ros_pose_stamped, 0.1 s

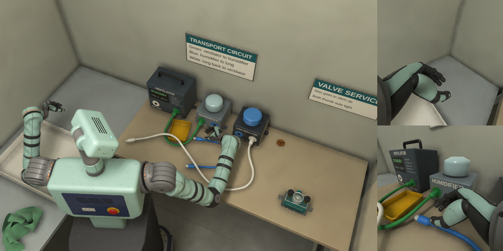R 461 -403 62, 15 70 -70, 99 -14 7, 23, tips 13 22 104, 20 57 106, 5 57 105. L 462 317 250, 44 -61 -66, -70 -70 17, 23, tips 13 -21 104, 20 -57 106, 5 -57 105. Base. Camera -617 -410 1569, 60 6 -80, 6 -100 -3
right_pose: {position: {x: 0.4611, y: -0.4034, z: 0.0619}, orientation: {x: -0.688, y: -0.613, z: -0.313, w: 0.231}}
right_gripper: {position: 0.0226}
right_thumb: {thumb_x: 0.0127, thumb_y: 0.0217, thumb_z: 0.1045}
right_index: {index_x: 0.0196, index_y: 0.0570, index_z: 0.1056}
right_middle: {middle_x: 0.0052, middle_y: 0.0568, middle_z: 0.1053}
left_pose: {position: {x: 0.4619, y: 0.3168, z: 0.2500}, orientation: {x: 0.854, y: -0.316, z: 0.345, w: 0.229}}
left_gripper: {position: 0.0232}
left_thumb: {thumb_x: 0.0126, thumb_y: -0.0212, thumb_z: 0.1044}
left_index: {index_x: 0.0196, index_y: -0.0568, index_z: 0.1055}
left_middle: {middle_x: 0.0050, middle_y: -0.0572, middle_z: 0.1053}
base: {forward: 0.0000, left: 0.0000, turn_left: 0.000}

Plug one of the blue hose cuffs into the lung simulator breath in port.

right_pose: {position: {x: 0.4595, y: -0.4057, z: 0.0571}, orientation: {x: -0.686, y: -0.617, z: -0.311, w: 0.227}}
right_gripper: {position: 0.0225}
right_thumb: {thumb_x: 0.0129, thumb_y: 0.0218, thumb_z: 0.1047}
right_index: {index_x: 0.0196, index_y: 0.0572, index_z: 0.1056}
right_middle: {middle_x: 0.0052, middle_y: 0.0569, middle_z: 0.1054}
left_pose: {position: {x: 0.4619, y: 0.3169, z: 0.2500}, orientation: {x: 0.853, y: -0.316, z: 0.345, w: 0.230}}
left_gripper: {position: 0.0230}
left_thumb: {thumb_x: 0.0126, thumb_y: -0.0206, thumb_z: 0.1040}
left_middle: {middle_x: 0.0051, middle_y: -0.0571, middle_z: 0.1054}
base: {forward: 0.0000, left: 0.0001, turn_left: 0.000}
